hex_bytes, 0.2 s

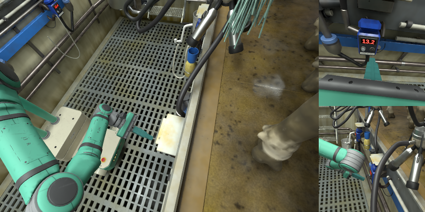R -103 762 217, 78 55 -30, -37 0 -93, 0. Camera 1571, -6 88 47, 100 7 0

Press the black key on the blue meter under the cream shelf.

846800871800800800FFF
